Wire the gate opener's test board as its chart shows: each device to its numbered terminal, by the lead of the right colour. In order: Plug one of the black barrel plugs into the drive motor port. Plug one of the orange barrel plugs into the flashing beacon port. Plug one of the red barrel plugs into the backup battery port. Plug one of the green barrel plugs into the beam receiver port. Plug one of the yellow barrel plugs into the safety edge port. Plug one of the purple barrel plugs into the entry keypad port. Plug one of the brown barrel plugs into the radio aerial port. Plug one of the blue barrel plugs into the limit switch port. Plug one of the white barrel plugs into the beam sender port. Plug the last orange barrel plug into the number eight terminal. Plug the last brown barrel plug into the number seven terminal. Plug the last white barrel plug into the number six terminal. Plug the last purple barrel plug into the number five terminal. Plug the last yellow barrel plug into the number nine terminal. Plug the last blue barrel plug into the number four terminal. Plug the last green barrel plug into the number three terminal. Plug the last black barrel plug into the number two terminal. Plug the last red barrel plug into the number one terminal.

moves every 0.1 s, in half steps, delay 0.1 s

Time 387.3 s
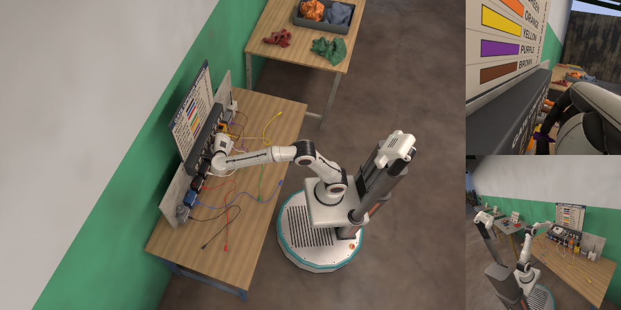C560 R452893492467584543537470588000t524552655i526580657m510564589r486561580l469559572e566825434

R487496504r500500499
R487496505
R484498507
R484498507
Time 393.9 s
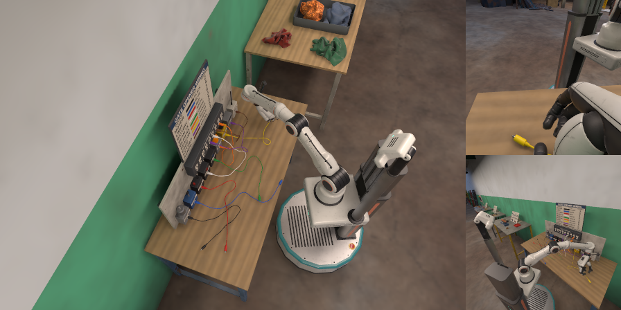C560 R548942581526588540569512429014t524542655i524592657m509561605r486557594l470556584e567860497

R505508503
R502500500
hold
R500498498
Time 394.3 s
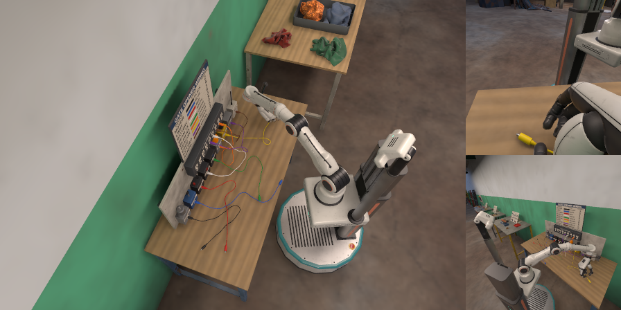C560 R550946583526588540569512429014t524542655i524592657m509561605r486557594l470556584e568863499

hold
hold
R500498498
R498498498
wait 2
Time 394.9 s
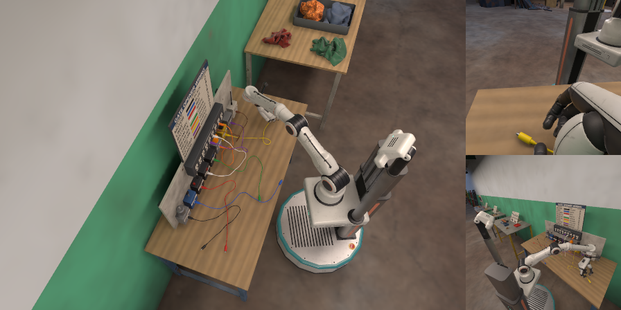C560 R549946583526588540569512429014t524542655i524592657m509561605r486557594l470556584e567863498

hold
R515506509
R528514522502500500500
R533520527
R530524522
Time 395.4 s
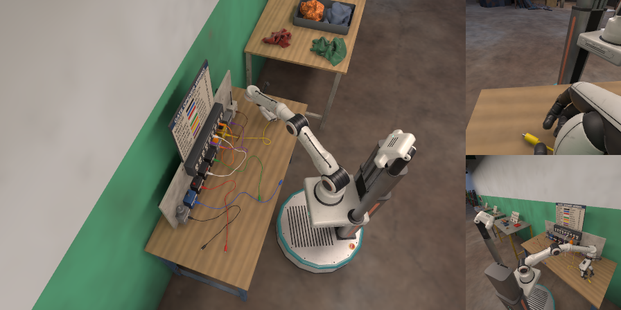C560 R553948586526588540569512429014t524542655i524592657m509561605r486557594l470556584e568864500

R520526514
R507528504
R500524498
R501518496
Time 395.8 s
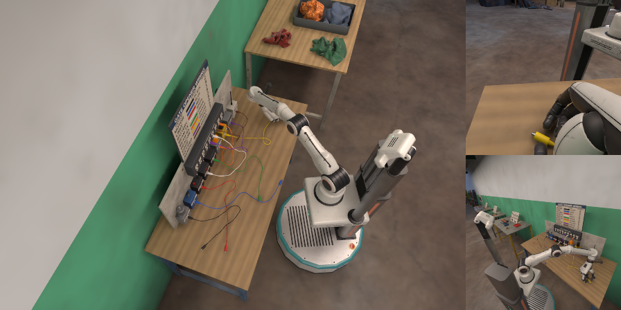C560 R556955589526588540569512429014t524542655i524592657m509561605r486557594l470556584e570867502

R500508498
hold
hold
Rt500502500i500499501
Rt500505500i500496501
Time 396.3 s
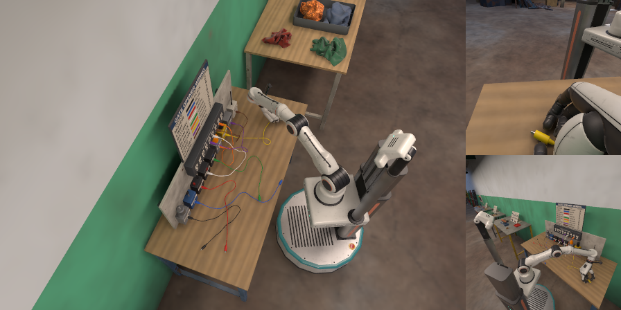C560 R556956589526588540569512429013t524542655i525591656m509561605r486557594l470556584e569868503

hold
Ri500496501
Rt500502500i500496501
Rt500502500i500496501
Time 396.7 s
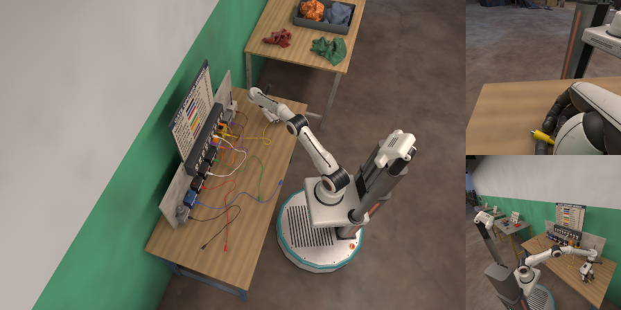C560 R556956589526588540569512429006t525547655i525587656m509561605r486557594l470556584e569868503

Rt500503500i500496501
Rt500503500i500496501
Rt500504500i500496501
Rt500504500i500496501
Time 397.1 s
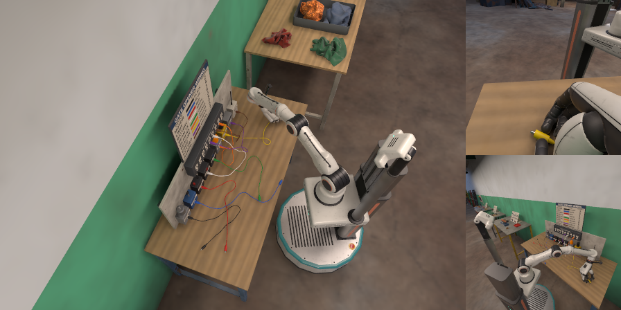C560 R556956589526588541569512429001t524550655i526582656m509561605r486557594l470556584e569868503

Rt500501499i500499500
Rt501504497i501497498m500500497r500501497l500500497
Rt501507496i501494496m500499495r500500496l501500496
Ri501493496r500500496
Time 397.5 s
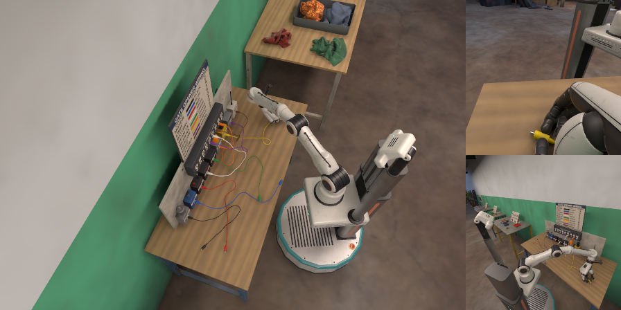C560 R556956589526588541569513429000t525551654i526580656m509561604r486557592l470556583e569868502

Rt501508497i501492497m500500495r500500496l501501496
Rm500500495r500500496
Rr500501496l501501497
Rm500500496r500501496l500501497
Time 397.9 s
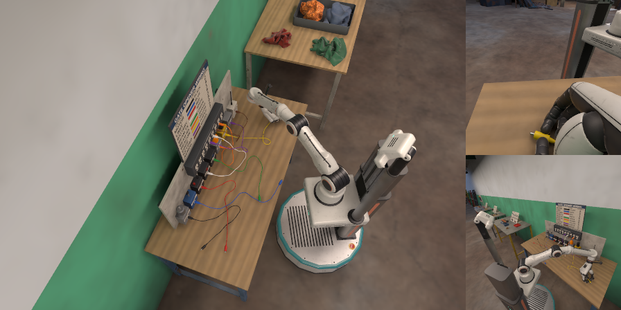C560 R556956589526588541569513429000t524551654i526579656m509561597r486557587l470557578e569868503

Rm500500496r500501496l500501497
R500500498t501509496i501492496m500500496r500501496l500501497
R501486496t502510496i502491496m500501496r499501496l500501497
R502468492t502511496r499501497
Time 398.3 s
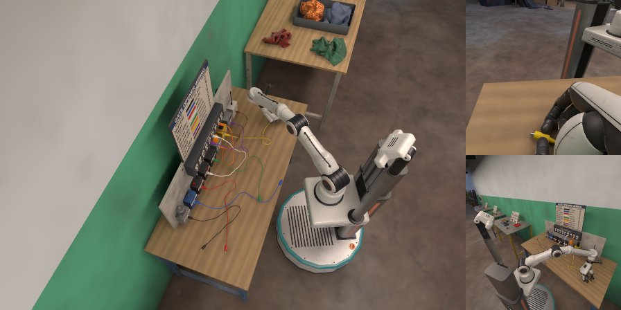C560 R556956589526588541569513429000t524551654i526579656m509561592r486558582l470558574e569868502

R502446478500496502500t502509497m500502498r499502498l500501498
R502434462498490502500t501508497i501492496m500502498
R499426443493482503500t501507497i500493496r500502499
R498428428487474504500t502508497i501492496
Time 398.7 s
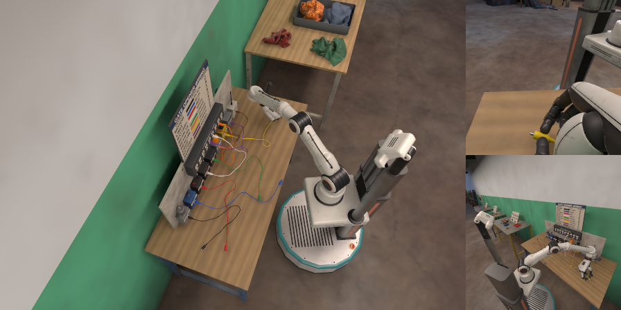C560 R556944583522588541573513433000t524552654i527580656m509563589r486560580l469559572e571856498

R498430420485468503500t502509496i502491495
R495430415483462505500t502510495i502490494
R491434414482458507500
R487436414484454511500t502511495i502489494
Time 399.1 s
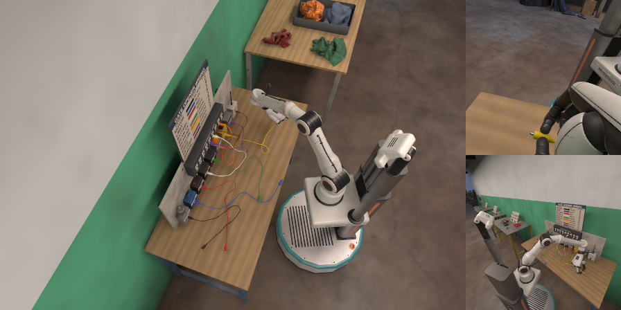C560 R554930566507593536588511454000t524552654i526580656m509564589r486561579l469559572e578834482

R483436413487448514500i502489495
R477434414489444514500
R468436416493442515500
R461440421494440517500
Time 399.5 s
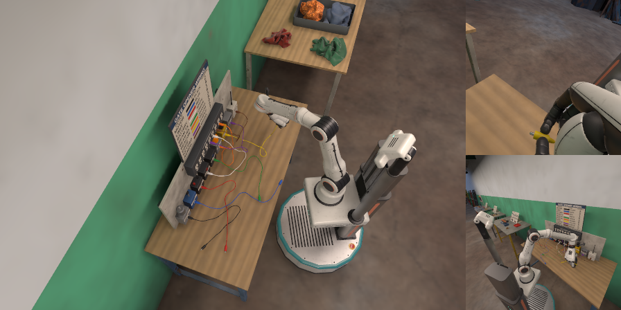C560 R547916547484595527598518493000t524552654i526579657m509564589r486561579l469559572e591817461

R453444429496440518500
R445444438500438518500
R433450446503438517500
R424454454505438517500
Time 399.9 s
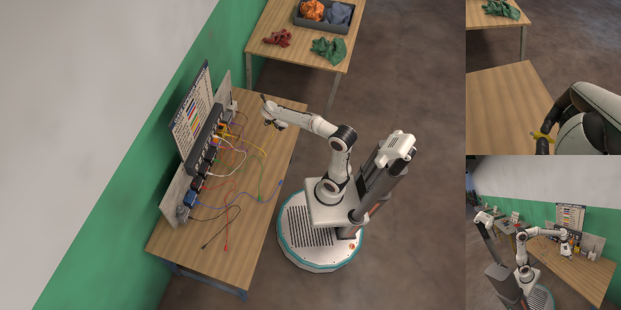C560 R534903531462591514587531539000t524552654i526579657m509564589r486561579l469559572e607810442

R407458467507438516500
R392462480509440514500
R382472497510446512500
R378480508510454510500
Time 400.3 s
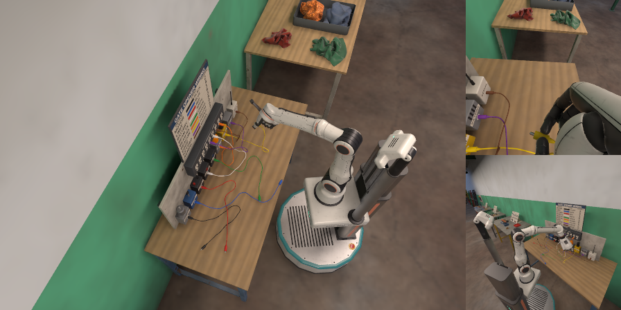C560 R512895524451587499557534575000t524552654i526579657m509564589r486561579l469559572e612809438

R378488518508464510500
R389498527506476509500
R409504529507486507500
R427504526505492507500
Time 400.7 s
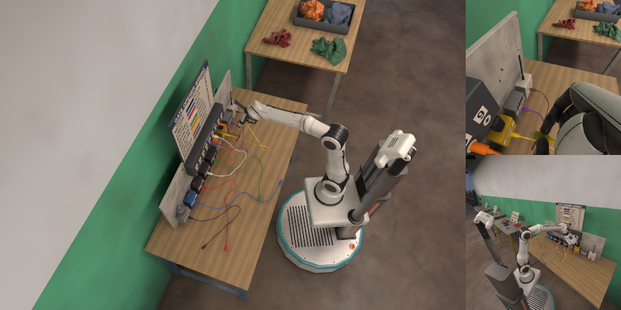C560 R487893528448585491535531588000t524552654i526579657m509564589r486561579l469559572e599812446

R449504520
R473504513
R488502508
Rt502509497i502490495
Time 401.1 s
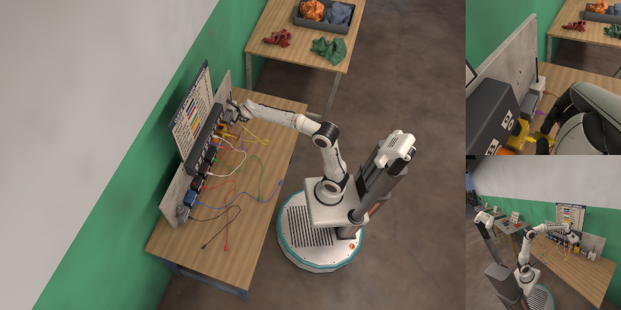C560 R477894531447584490532531590000t524552654i526579657m509564589r486561579l469559572e591815451

R502498500t501506498i501494496
Rt501504498i501495497
hold
hold
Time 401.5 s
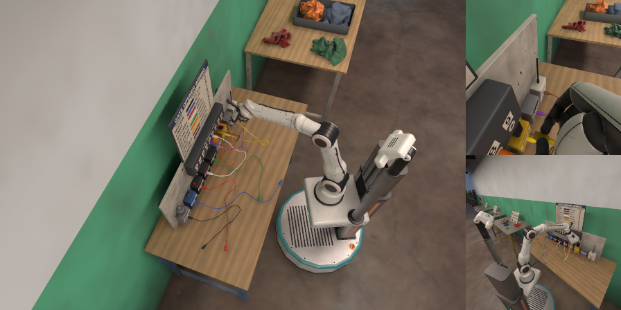C560 R477894531446584491532531589000t524551655i526579656m509564589r486561579l469559572e590815451

R502498500
hold
hold
hold
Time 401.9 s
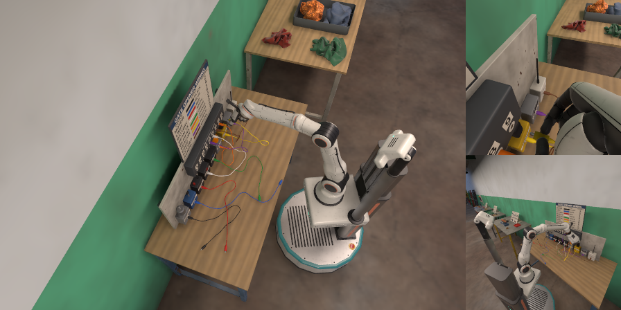C560 R477894531446584491533531589000t524551655i526579656m509564589r486561579l469559572e590815451

hold
hold
hold
R489496504500500498500
R476494509499498496500
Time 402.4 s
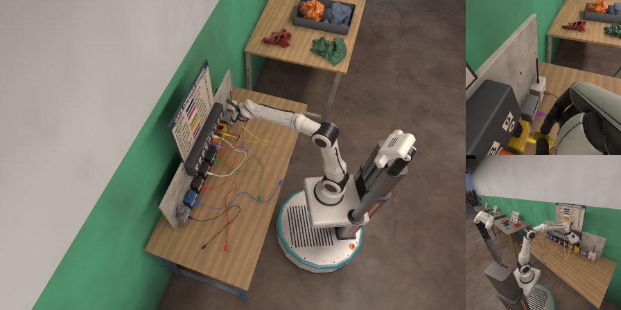C560 R476894532446584491533531589000t524551655i526579656m509564589r486561579l469559572e590815451

R471496513
R473498511t502506498i501494497
R480498506t502507497i501493496
R485498503t502506498i501494497
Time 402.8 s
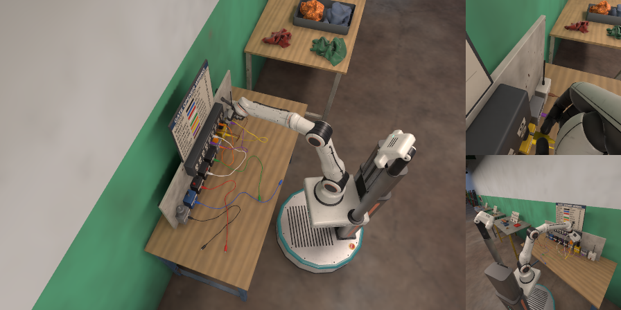C560 R470894534448585490533531589000t525551655i526579656m509564589r486561579l469559572e584818454

R489496504t501505498i501495497
R491498502
R496498501
hold
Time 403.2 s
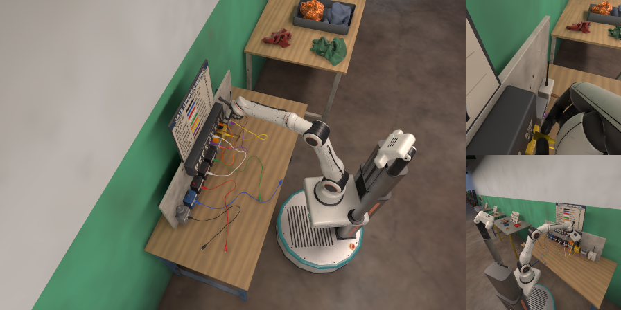C560 R468894535448585490532531589000t524551655i526579656m509564589r486561579l469559572e582820456

Rt502506498i501494497
Rt502507497i501492496
Rt502508497
R498498500t503513495i503488493m500500501l500500501
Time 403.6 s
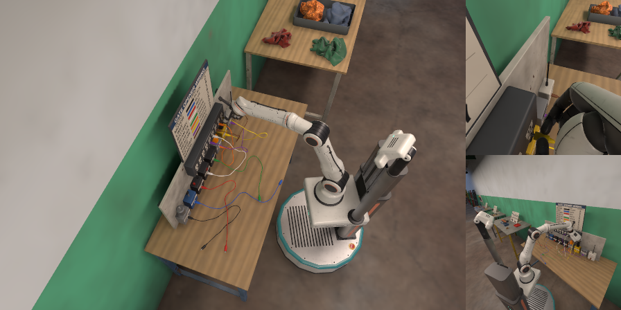C560 R468894535448585490532531590000t524551655i526579656m509564589r486561579l469559572e582820456

R496496499t503515494i503485492
R492496500t503516493i503484491
R487496502l501500500
R485498503m500500499
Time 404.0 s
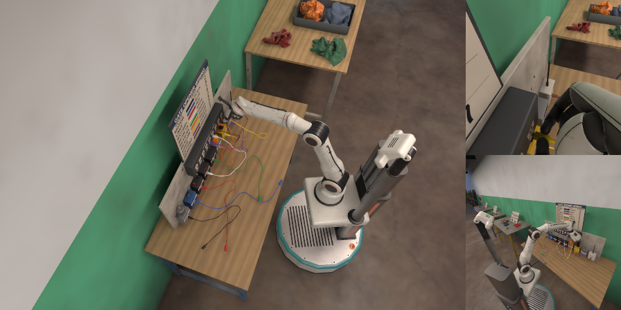C560 R467893535448585490533531589000t524552655i526580656m509564589r486561580l468559573e581820456

R483498505
R483498505
R487498504
R489496502
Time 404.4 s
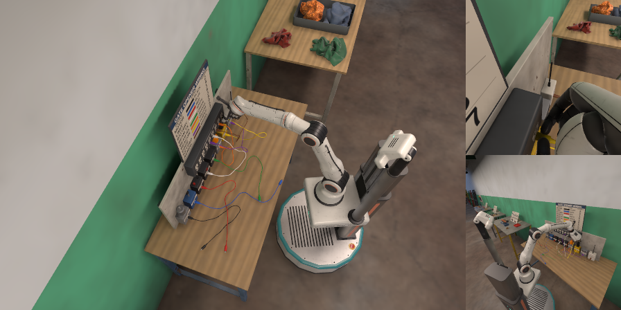C560 R465893536448585490533531589000t522552654i526580657m509564589r486561580l469559572e579821457

hold
Rt504516492i503484491
hold
R494498501
R500498500
R502498498
R507498497
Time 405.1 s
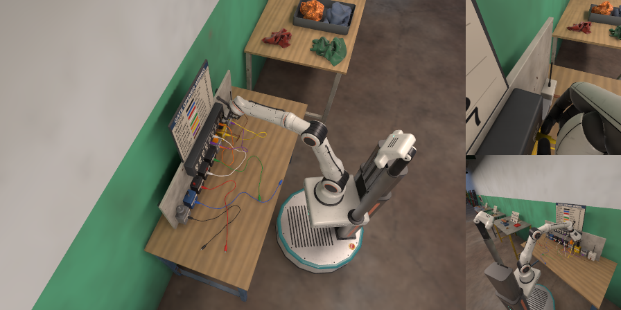C560 R465893536448585490533531589000t521552654i526580657m509564589r486561580l469559572e579821457

hold
R505498497t504512495i503488494
Rt504513494i503487493
Rt504515493i503486492
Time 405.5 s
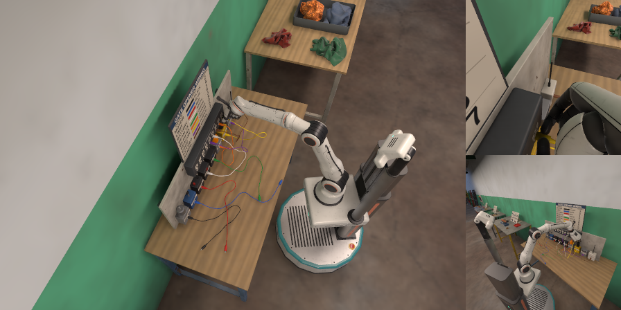C560 R465893536448585490532531590000t523552655i526580657m509564589r486561580l469559572e580821457

Rt503513493i502487492
Rt502509496i501491495r499501499l500501499
Rt502507497i501492496
R498496500i500492496
R496496501l501499500
R496498501t502508496i501492495
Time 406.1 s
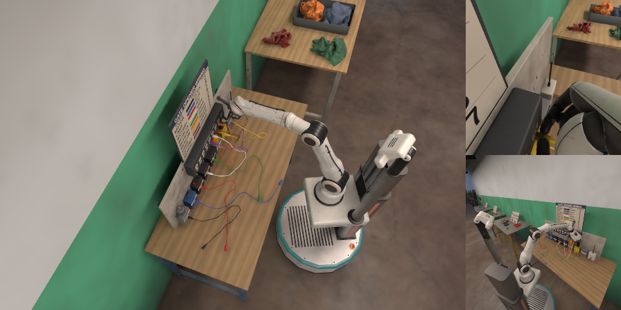C560 R465893536448585490533531589000t522552655i526580657m509564589r485561579l468560572e580821457

R498498500t503510495i502490494
Rt503512495i502489494
Rt503513494i502487493
Rt504515493i503485492
Rt504516492i503484491
Rt503512495i502489494
R498498500t501503498i501497498
Rt500499500i500501500l500500501
Rt500498500i500502500l500500501
Rt500498500l501500500
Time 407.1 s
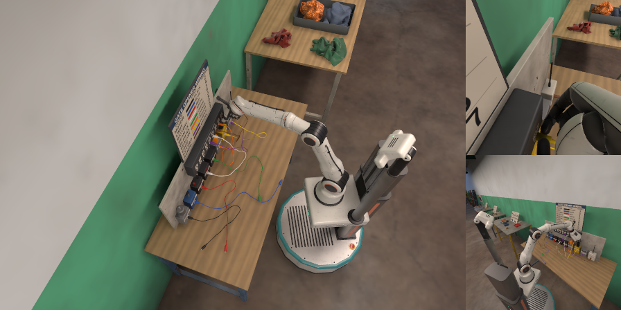C560 R465893536448585490532531590000t522551654i526580657m509564589r485562579l468559572e579821457

R502500498t500497500i499503500l501500500
R505498497t501494500i499508500m500499503r500499502l501499502
Rt502491500i499510499m500499508r501497505l501497504
R507496497t502494500m500499508r501497509l501497508
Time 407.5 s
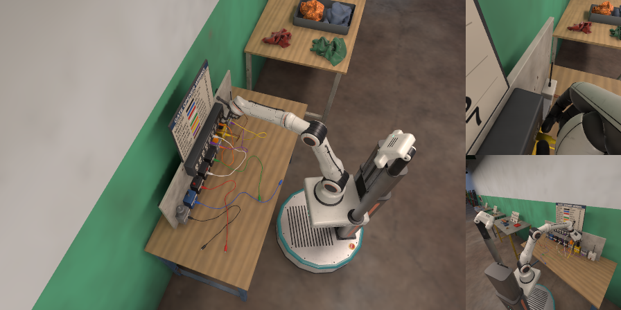C560 R465893536448585490532531590007t522546654i525587657m509563590r485561580l468559573e579821457

R515488497m500500509r500498505l501499505
R527478495502500500500m500500508r500499503l501500503
R542468486508494500500m500499507r500500503l501500502
R550468473517486497500i500499500m500500503
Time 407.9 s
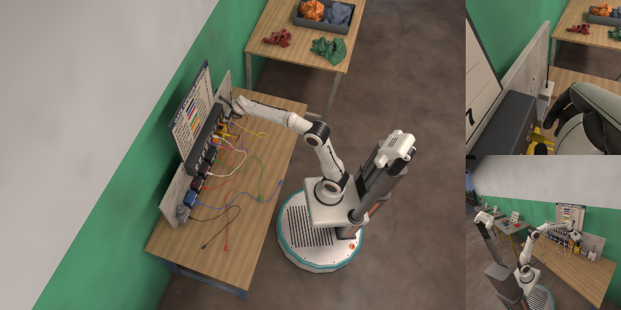C560 R469890535448585491532529590014t524542654i525592656m509562602r486558587l469556579e582819455

R553474462528472493500m500500502r500500503l500500502
R550482455539460489500r500500503l500500502
R544488452544454486500r500500503l500500502
R538492455542452486500r500500503l501500502
